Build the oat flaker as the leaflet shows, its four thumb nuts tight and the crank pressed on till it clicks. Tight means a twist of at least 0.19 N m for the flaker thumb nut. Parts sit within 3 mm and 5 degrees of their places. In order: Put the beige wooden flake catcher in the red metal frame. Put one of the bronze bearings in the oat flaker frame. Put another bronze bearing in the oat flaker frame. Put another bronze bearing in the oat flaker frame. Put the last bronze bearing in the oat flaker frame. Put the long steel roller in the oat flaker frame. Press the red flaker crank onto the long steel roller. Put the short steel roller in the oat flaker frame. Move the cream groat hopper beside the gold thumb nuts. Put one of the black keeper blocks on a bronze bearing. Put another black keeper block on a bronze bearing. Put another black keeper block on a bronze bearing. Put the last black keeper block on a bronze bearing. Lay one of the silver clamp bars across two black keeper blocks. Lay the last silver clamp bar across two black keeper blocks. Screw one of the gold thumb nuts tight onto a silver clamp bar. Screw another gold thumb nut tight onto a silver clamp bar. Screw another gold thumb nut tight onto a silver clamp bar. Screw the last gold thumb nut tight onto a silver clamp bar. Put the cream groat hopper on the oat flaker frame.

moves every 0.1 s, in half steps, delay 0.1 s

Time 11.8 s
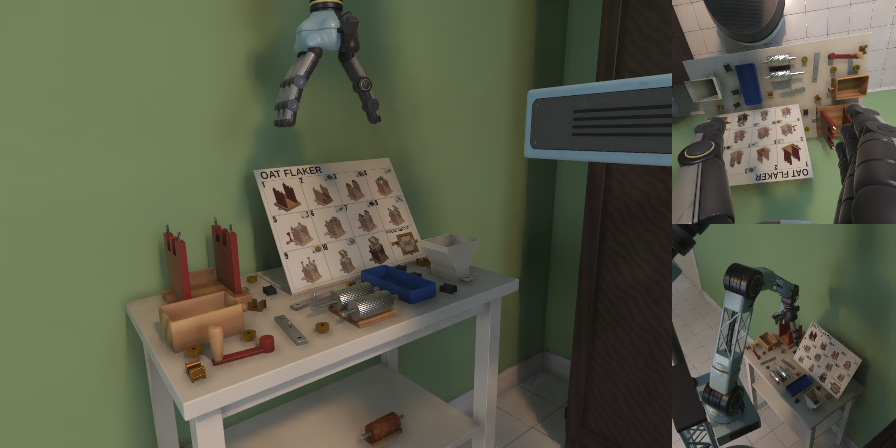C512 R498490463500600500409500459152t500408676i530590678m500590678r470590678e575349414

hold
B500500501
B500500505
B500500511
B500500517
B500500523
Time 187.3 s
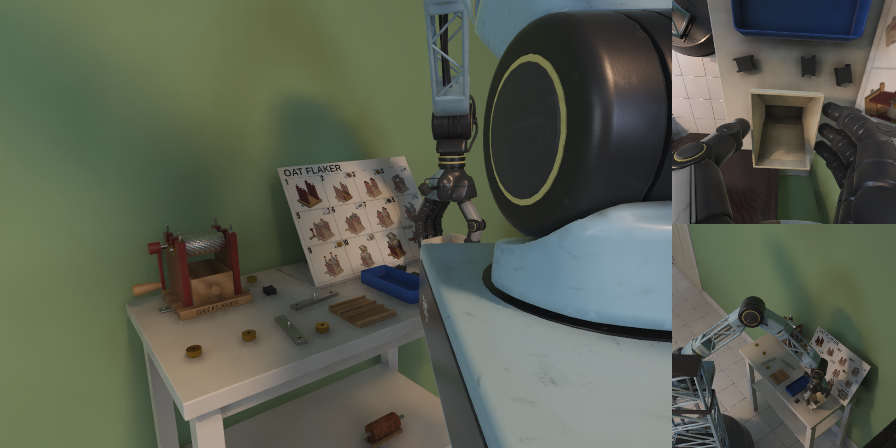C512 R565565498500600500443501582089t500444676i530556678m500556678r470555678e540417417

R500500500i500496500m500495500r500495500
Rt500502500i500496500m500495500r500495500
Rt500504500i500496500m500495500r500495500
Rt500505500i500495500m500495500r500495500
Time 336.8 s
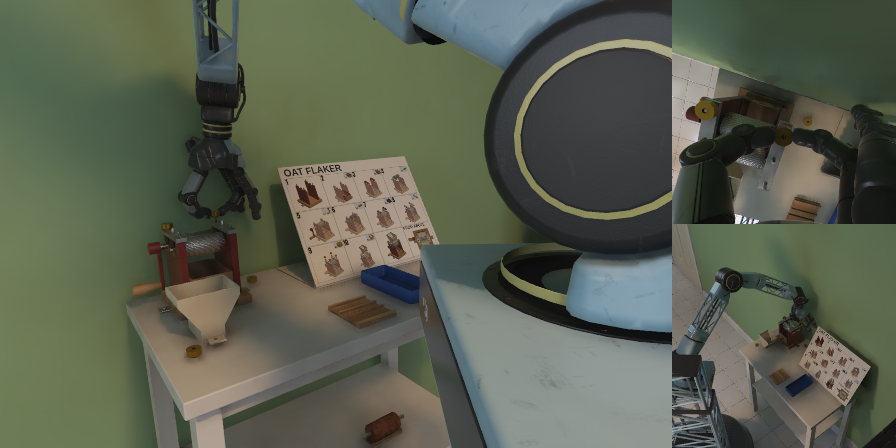C512 R431542490484598513564501576019t500477657i530596676m500520660r470595676e476417386

hold
hold
hold
hold
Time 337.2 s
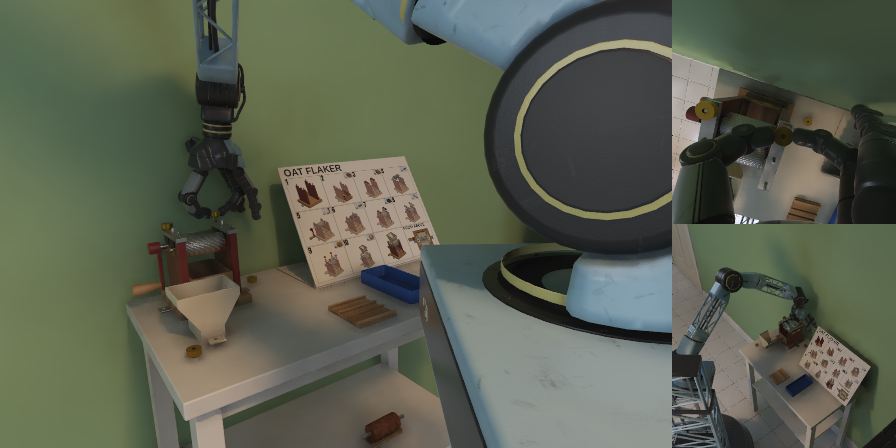C512 R431542490484598513564501576019t500477657i530596676m500520660r470595676e476417386

Rt500503499i500499500m500494497r500499501
R499500498t500502499i500501499m500496498r500502499
R499502498i500505497r500506498
R500504500t500502499i500507496r500507497
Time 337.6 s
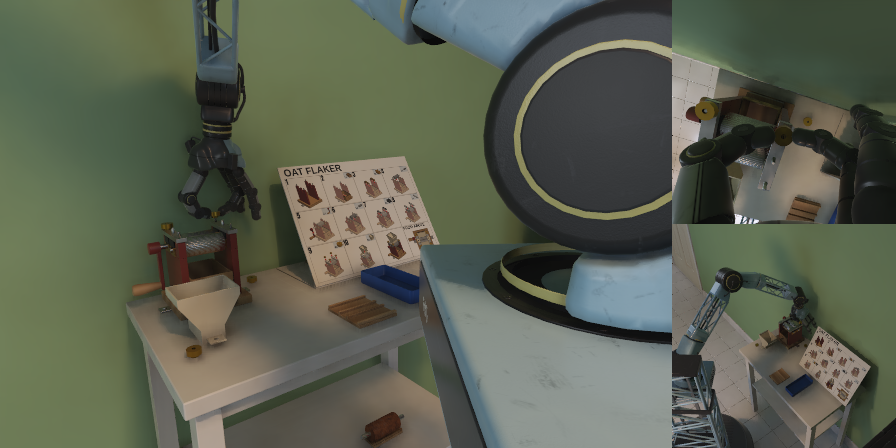C512 R431542489484598513565500576020t500477658i530596676m500520660r470595676e476417386

R500504500i500507497r500507497
R500504500
hold
Ri500501499r500502499
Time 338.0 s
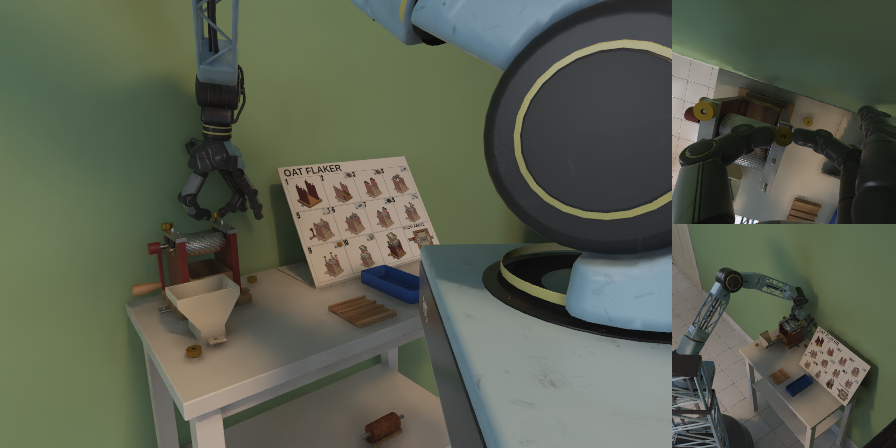C512 R431543489484598513564500576020t500477658i530604672m500520660r470603672e476417386

hold
hold
R500500500500526500500
R500500500500552500500
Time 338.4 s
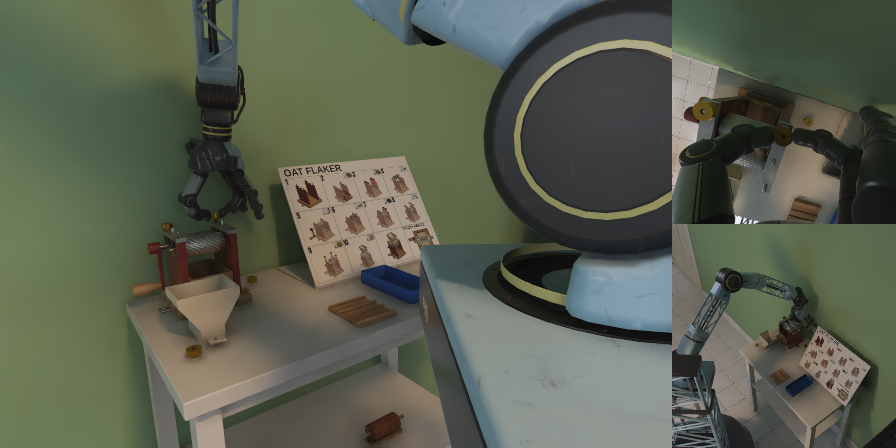C512 R431543490485598514570501571020t500477658i530604671m500520660r470604672e475417385

R499500498500562500500
R500502500499562498500t500503499i500498501m500495498r500498501
R500502500499560498500i500495503m500494498r500497502
R497500499499556498500t500504498i500494503m500493497r500495502
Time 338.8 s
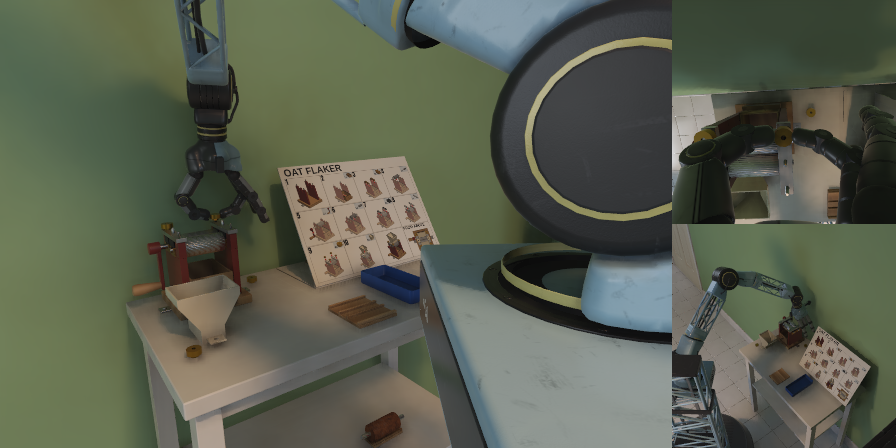C512 R431543490492598519593501537019t500477658i530603672m500519659r470603672e465421378

R499498498500536500500t500505498i500494503m500492497r500496502
Ri500495502r500496502
Rm500491496r500496502
hold
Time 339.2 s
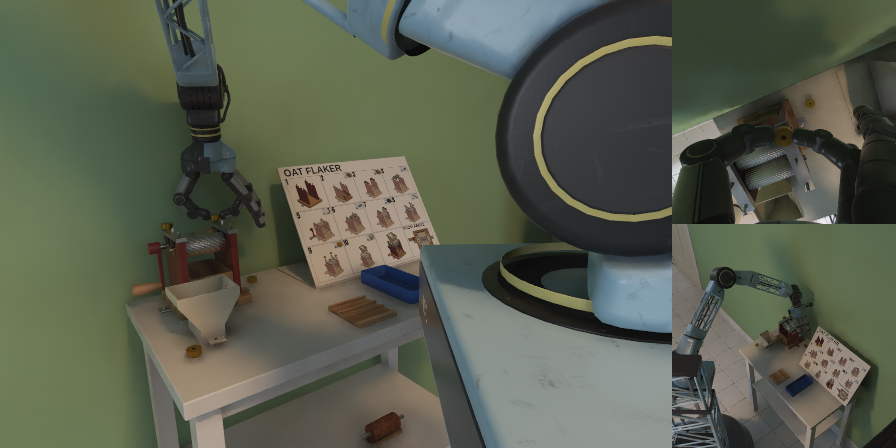C512 R431543490496598520599501516018t500478658i530596675m500519660r470597675e462423376

Rt500503498m500493497r500498501
R500500500499504498500t500501499m500498499r500501499
R500500500499508498500t500499500i500501500m500501500r500502499
R499500498500508500500
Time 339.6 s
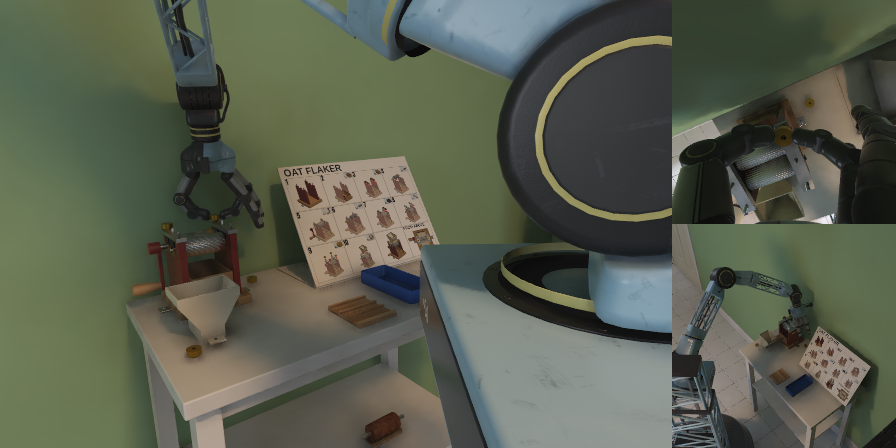C512 R431543490497598520599500514020t500477658i530596675m500520660r470597675e461424376

R499500498503504501500t500499500
R500498500513486502500t500498500m500501500
R499498503523466503500t500496500m500503500
R500496500527458507500t500495500i500509495m500505500r500509495
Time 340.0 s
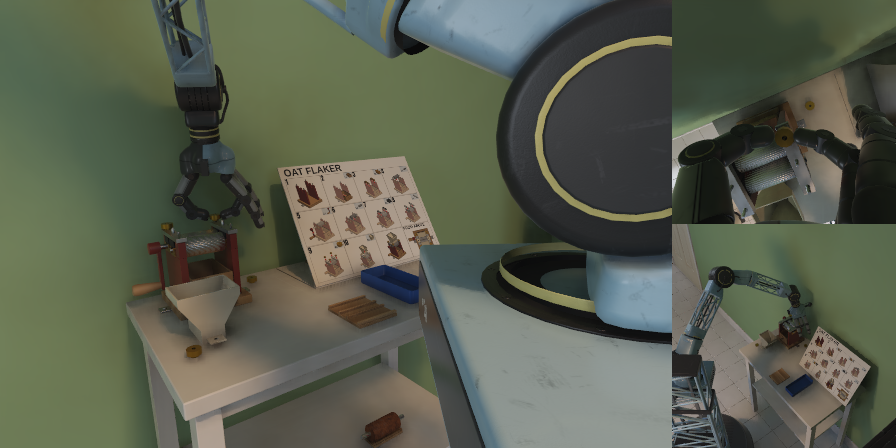C512 R431543490491595530596500528025t500475658i530597675m500523660r470598675e463420373

R499496503524460509500i500517490r500516490
R494496518516474507500t500498500i500519488r500516490
R484498531i500518488m500501500r500515489
R468502517i500512491r500511492
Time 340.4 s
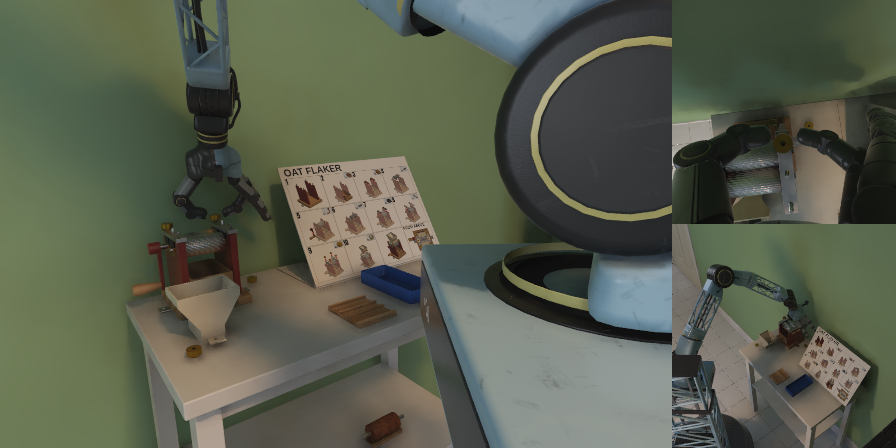C512 R429542494483592536590500543031t500472657i530616664m500526660r470615665e470415376

R464500494i500508494r500509493
R489496481
R515498479i500504496r500503497
R526500477i500503497
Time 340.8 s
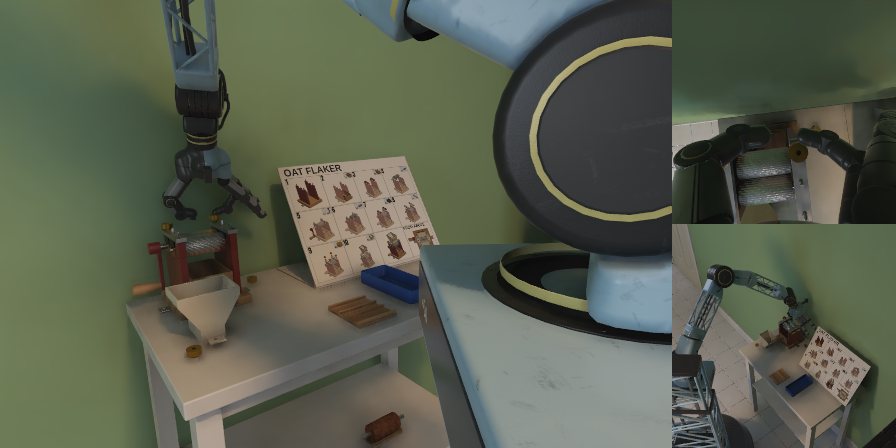C512 R426542491483591537591500542032t500472658i530622659m500527661r470623658e469415374

R521500469m500499499
R508500463i500504496
R504500465i500504496m500495498
R534502487
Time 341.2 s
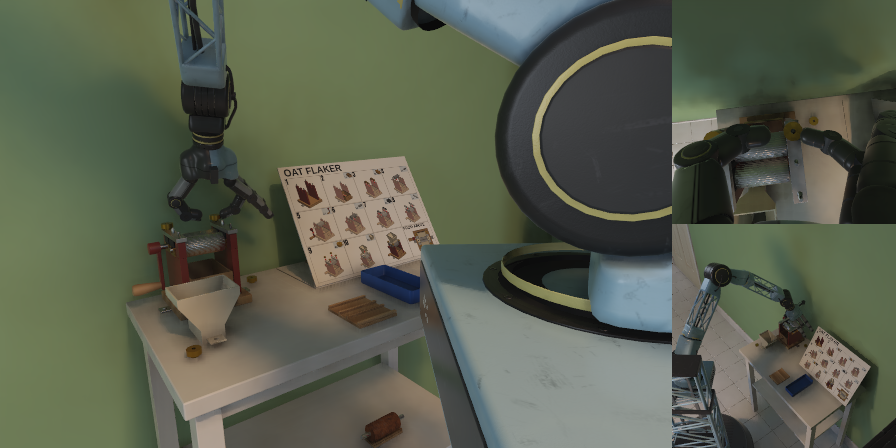C512 R430542484483591537590500543034t500472658i530622660m500529661r470624657e471411371

R560500515m500493498
R539500530i500503497m500498499
R494502525m500500501
R477500535
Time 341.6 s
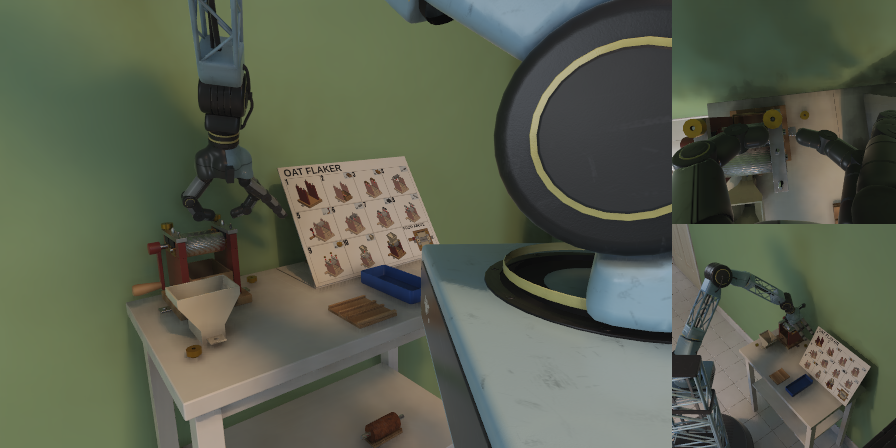C512 R435542488482591536590500543032t500469658i530621660m500525659r470624657e475410374

R483502541t500503500m500501501
R497500542t500504500i500503497
R499502538
R467502508
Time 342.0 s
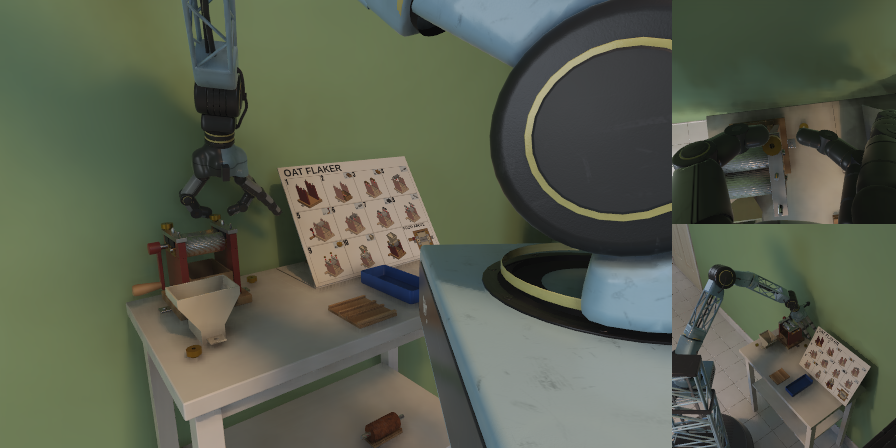C512 R433542497483592536591500542030t500472658i530620661m500526660r470624657e472415378

R436500475t500503499i500503497
R457500463t500500499
R503500475t500499500
R527498479i500503497
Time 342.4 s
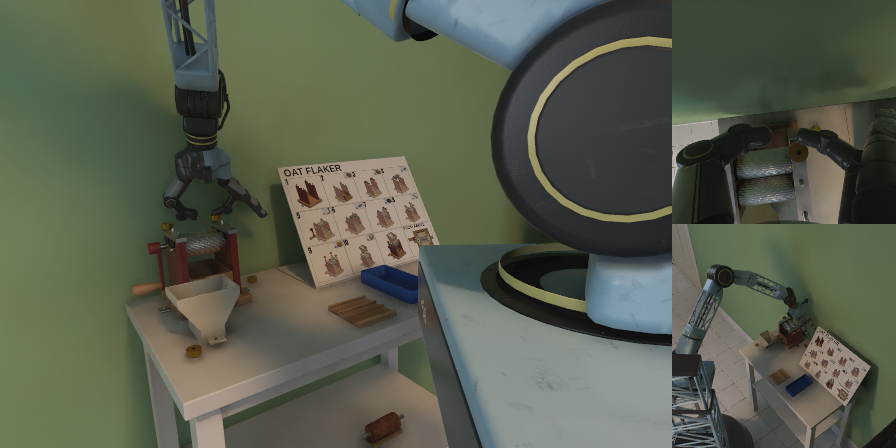C512 R426542492483591537591500542030t500473658i530619662m500526661r470624657e469415374

R521500469m500500499
R507500461i500503497
R504500465i500507494m500496498
R535502488m500494497
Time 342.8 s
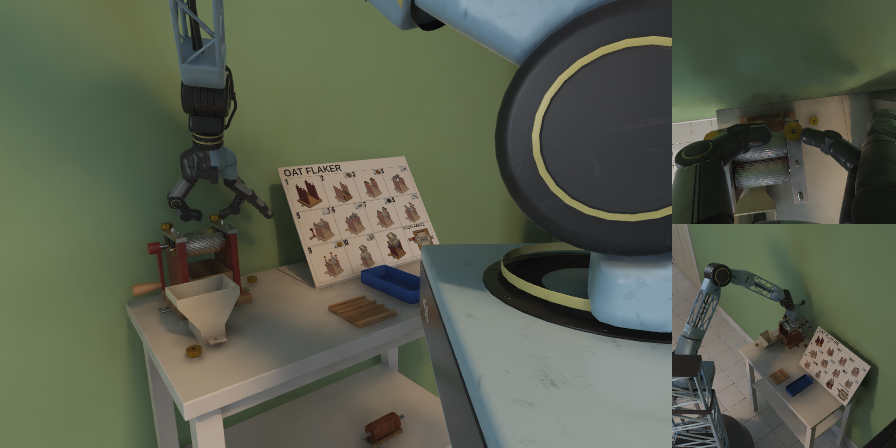C512 R429542485483591537591500542035t500472658i530618663m500531662r470624657e471411371

R563500516m500493497
R541498529m500497499
R494500525m500500501
R474500534
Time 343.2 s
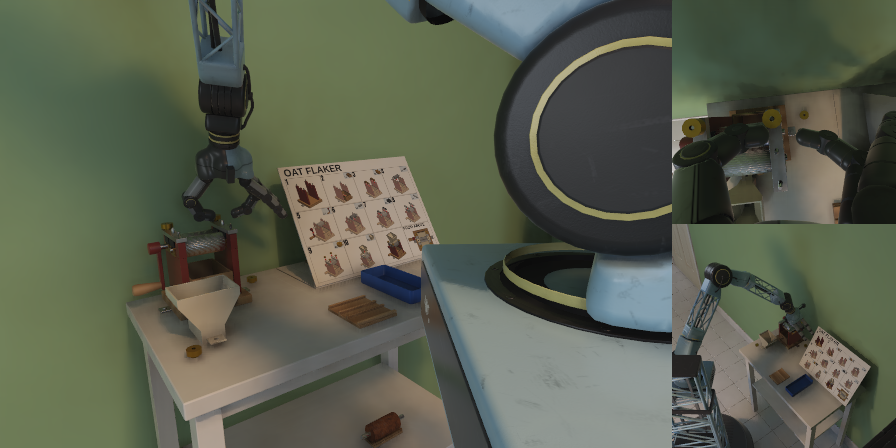C512 R435542488482591536590500543032t500469659i530625657m500525659r470624657e475410374

R484502543t500503499m500501501
R498500543t500503499
R499502538t500504499
R466502506
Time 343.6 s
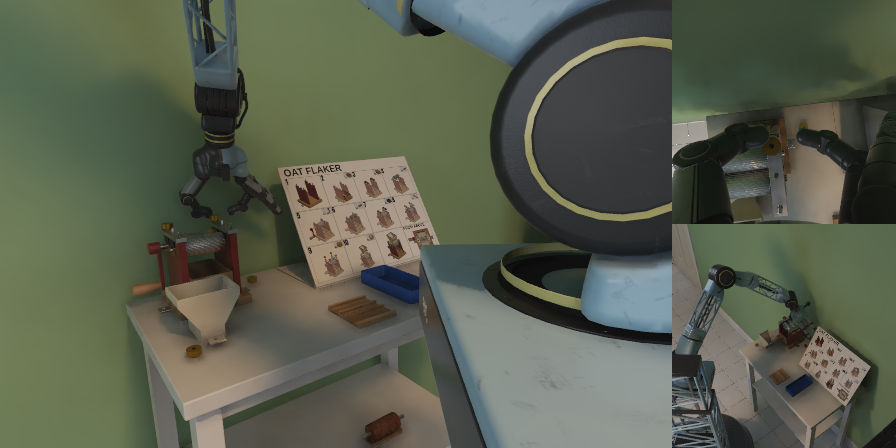C512 R433542497483592536591500542031t500472658i530625657m500526660r470624657e473415379

R435500474t500503499
R458500465t500500499
R503500475t500499500
R527498479
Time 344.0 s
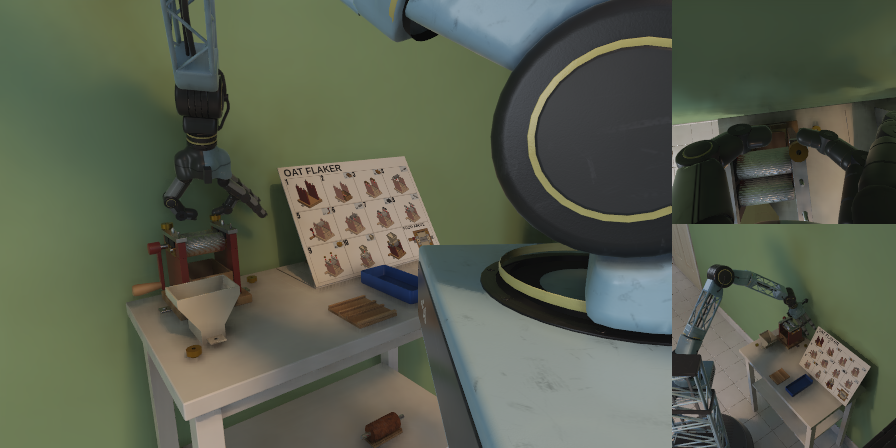C512 R426542492483591537591500542030t500473657i530625657m500526660r470624657e469415374

R521500469
R508500463
R504500465
R535502488m500495498
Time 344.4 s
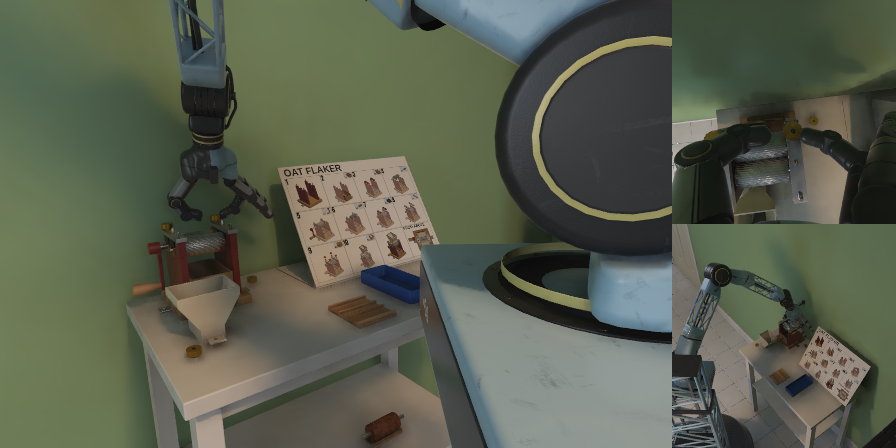C512 R430542484483591537590500543034t500472658i530625657m500530661r470624657e471411371

R561502517m500493497
R541500529m500497499
R496500524m500499500
R478500534m500501500
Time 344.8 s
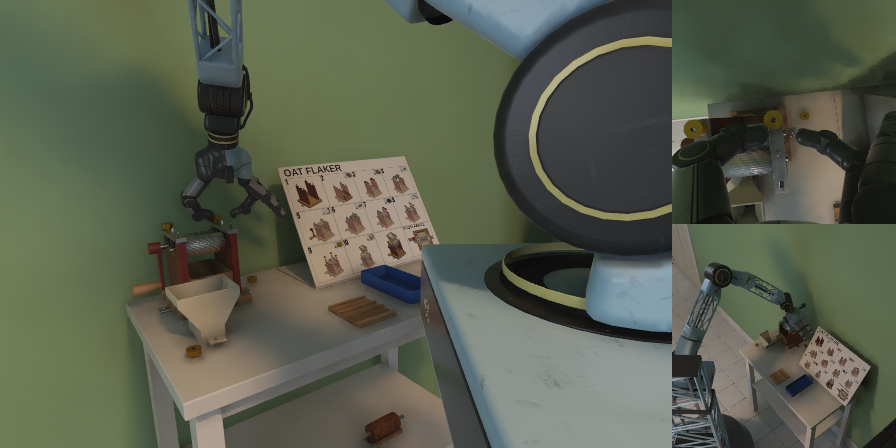C512 R435542488482591536590500543033t500469659i530625657m500525660r470624657e475410374

R484502540t500504499m500501501
R497500542t500504499
R504502542t500505499
R504502526
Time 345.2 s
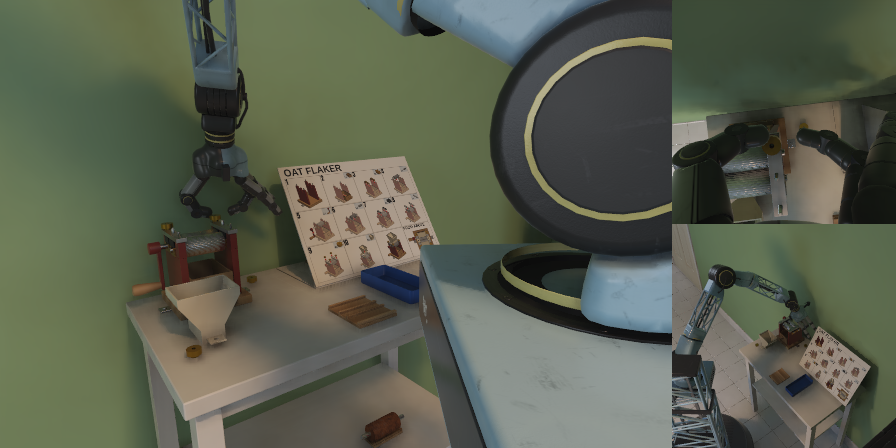C512 R434542498483592536591500542030t500472658i530625657m500526660r470624657e473415379

hold
Rt500499500
hold
R495500499
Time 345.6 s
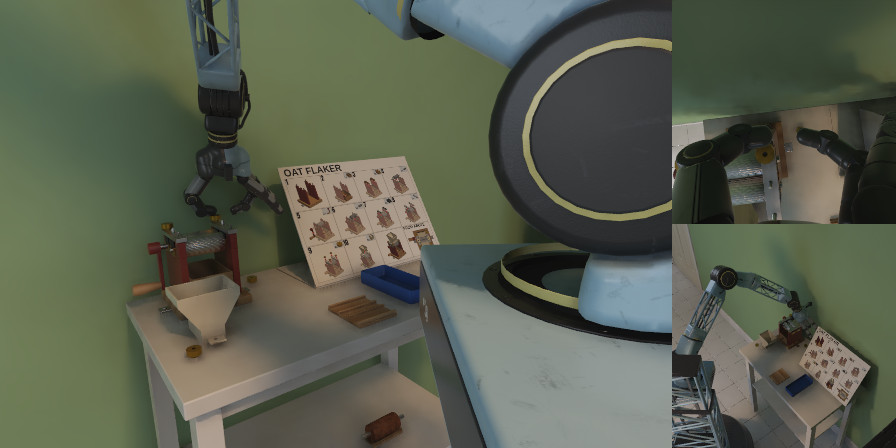C512 R434542498483592536591500542030t500473658i530625657m500526660r470624657e473415379

R463500481
R435500467
R459500467
R506500475
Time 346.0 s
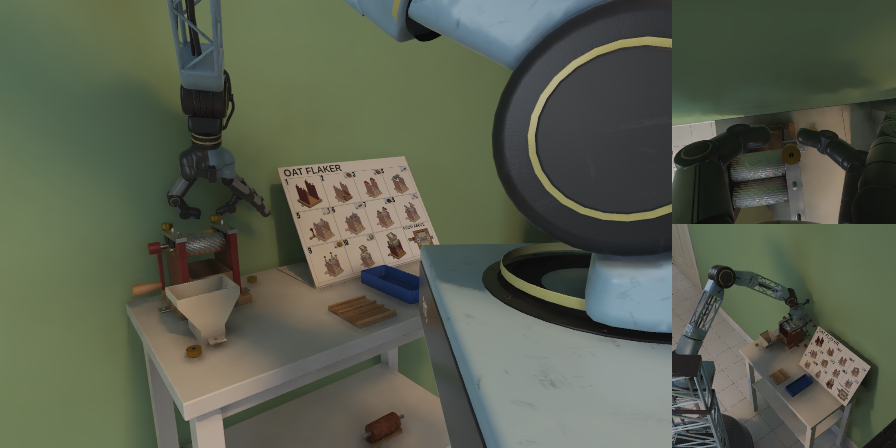C512 R424542492483592536591500542031t500472658i530625657m500526660r470624657e468416375

R528498476
R521500469m500500499
R506500464
R504500465m500496498
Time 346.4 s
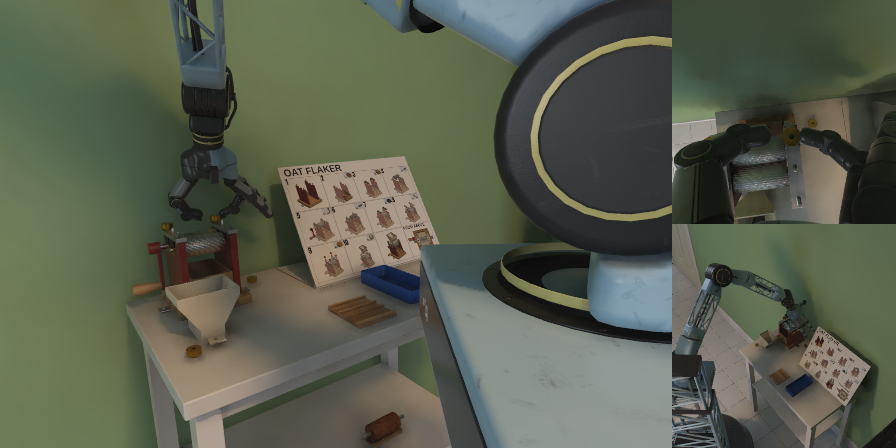C512 R429542487483591537591500542035t500472657i530625657m500530661r470624657e471412372

R535502488m500494498
R561502517m500493498
R539500530m500497499
R494500525m500500501
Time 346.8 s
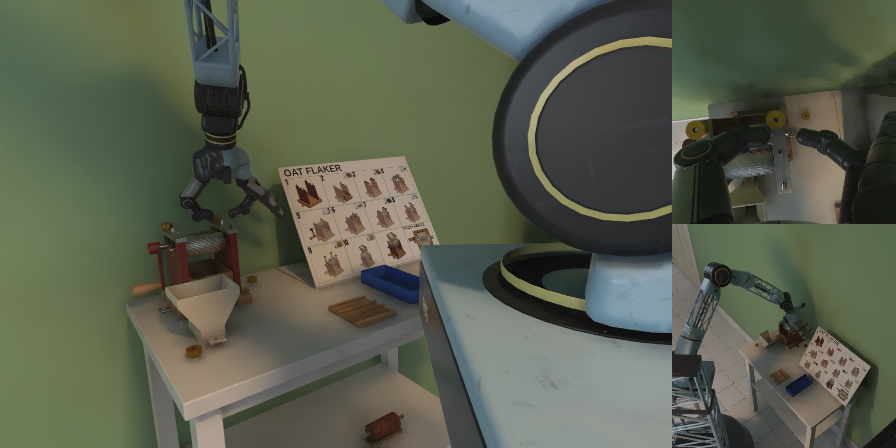C512 R436542487482592536590501543033t500468658i530625657m500525659r470624657e476409373

R478500534m500501501
R484502540t500504499
R497500542
R499502538t500504500
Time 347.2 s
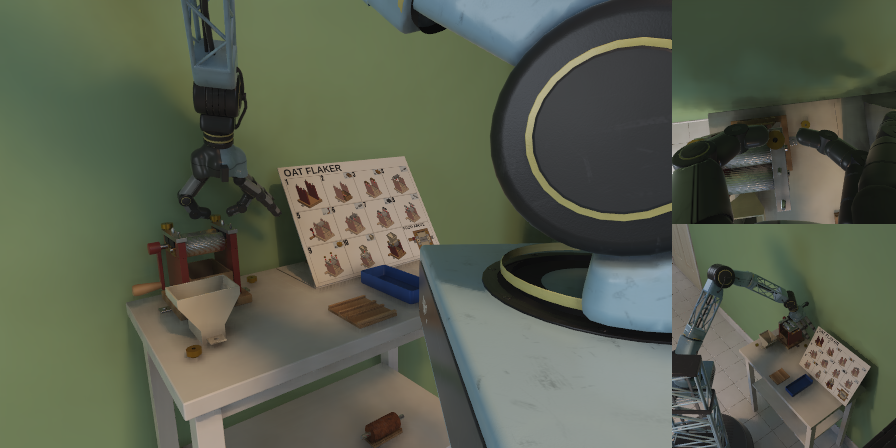C512 R433542496483592536591500542032t500470658i530625657m500525660r470624657e473414377

R466502506t500504500
R435500474
R457498463t500499500
R505498474
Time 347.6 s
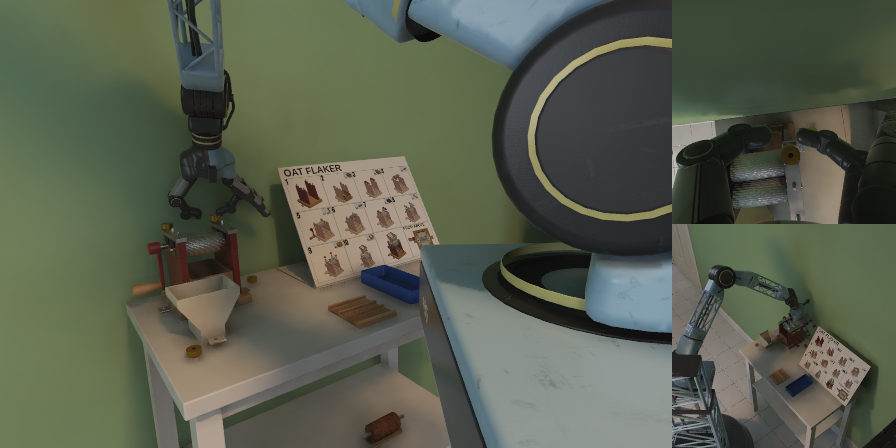C512 R424542492483592536591500542029t500473658i530625657m500526660r470624657e468416375

R529498478
R521500469m500500499
R506502464
R504502465
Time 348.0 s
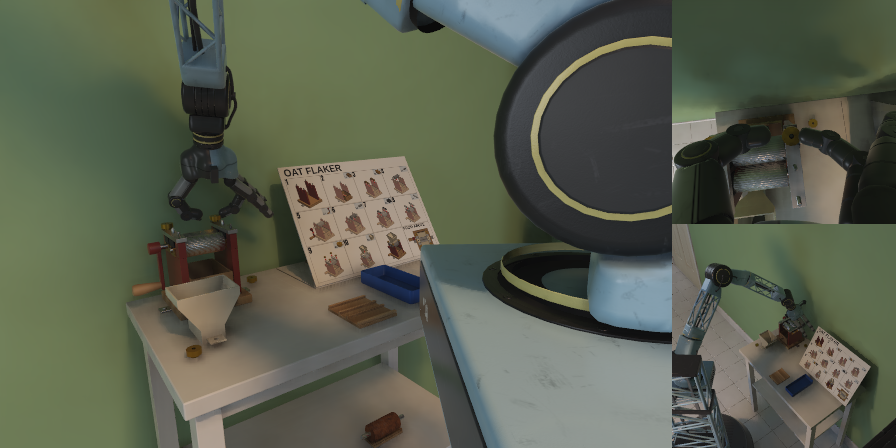C512 R429542486483591537591500542036t500472658i530625657m500531661r470624657e471412372

R535504488m500495498
R563500516m500494498
R541498529
R494500525m500500501
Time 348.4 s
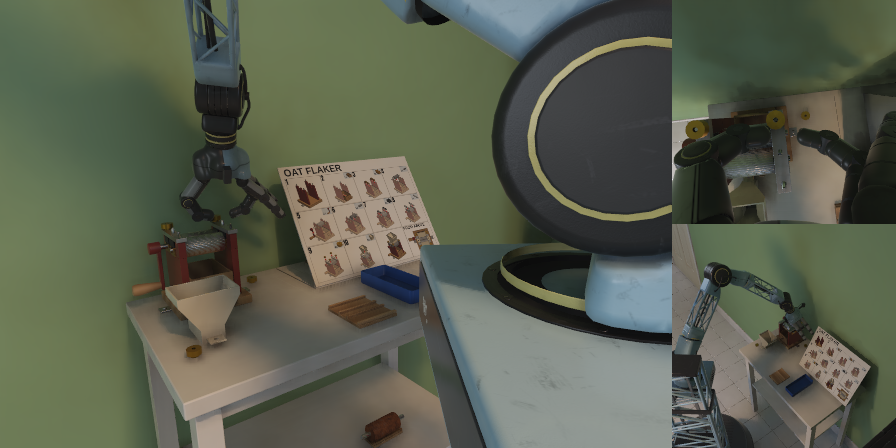C512 R436542487482591536590500543034t500468659i530625657m500525659r470624657e476409373

R476502533t500504499
R484502540t500505499
R497500542
R499502538
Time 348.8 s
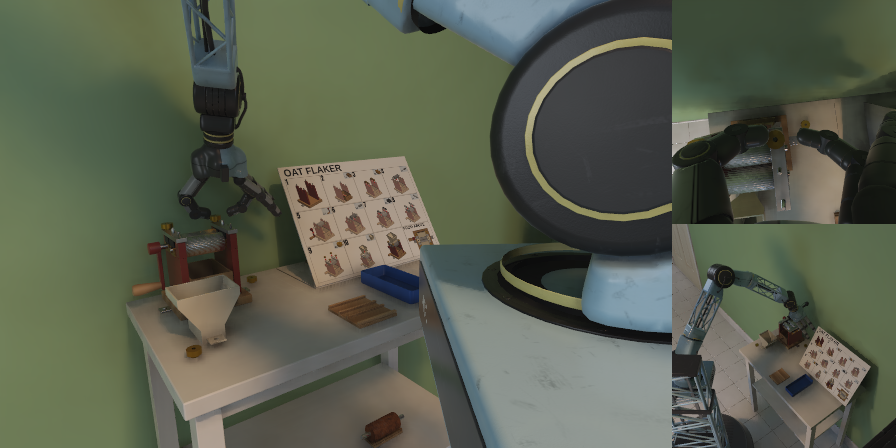C512 R433542495483592536591500542032t500471658i530625657m500526660r470624657e473414377

R466502506t500504499
R435500474
R457500463t500499500
R505500474
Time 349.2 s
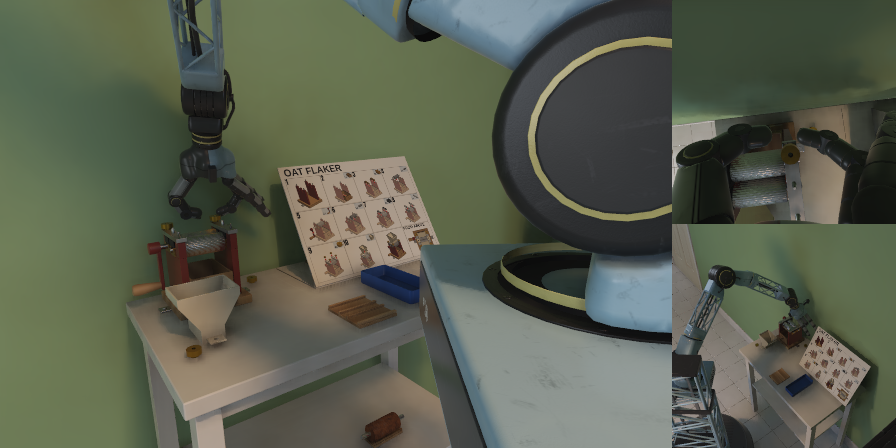C512 R424542492483592536591500542030t500473658i530625657m500526661r470624657e468416375

R527498479
R521500469
R508500463m500499499
R502500464m500496498
